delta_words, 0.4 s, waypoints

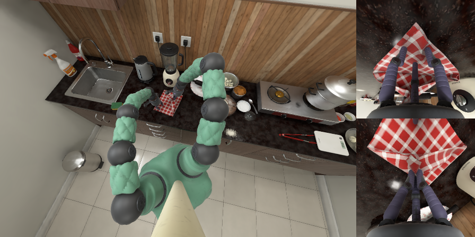R -30 878 596, -25 97 5, -75 -23 62, 6. L -172 957 559, 19 98 8, -77 10 63, 44. Camera 976, 0 91 41, 100 0 0

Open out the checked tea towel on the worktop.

R right 1 close 1 L left 4 down 2 near 2 tipaway 0 close 20
